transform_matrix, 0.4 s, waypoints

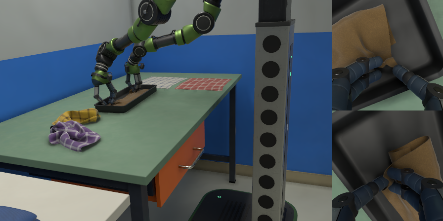R 622 -125 829, 0 0 -100, -97 23 0, 0, tips 0 -7 143, 12 8 145, -12 7 145. L 607 146 830, -18 -1 -98, 43 90 -9, 15, tips 0 16 145, 12 -16 146, -12 -16 147. Base. Camera -269 1350 1204, 41 -87 -28, -91 -42 -5
right matrix: -0.230 -0.973 0.002 0.622 -0.973 0.230 -0.002 -0.125 0.002 -0.002 -1.000 0.829; gripper: 0.000; thumb: 0.000 -0.007 0.143; index: 0.012 0.008 0.145; middle: -0.012 0.007 0.145
left matrix: -0.885 0.428 -0.182 0.607 0.437 0.900 -0.011 0.146 0.159 -0.089 -0.983 0.830; gripper: 0.015; thumb: 0.000 0.016 0.145; index: 0.012 -0.016 0.146; middle: -0.012 -0.016 0.147
base: 0.000 0.000 0.000

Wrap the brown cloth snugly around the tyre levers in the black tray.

right matrix: -0.230 -0.973 0.002 0.622 -0.973 0.230 -0.002 -0.125 0.002 -0.002 -1.000 0.828; thumb: 0.000 0.003 0.139; index: 0.012 0.000 0.142; middle: -0.012 0.000 0.142
left matrix: -0.909 0.400 -0.115 0.615 0.404 0.915 -0.007 0.145 0.103 -0.053 -0.993 0.847; gripper: 0.017; thumb: 0.000 0.018 0.146; index: 0.012 -0.017 0.147
base: 0.000 0.000 0.001
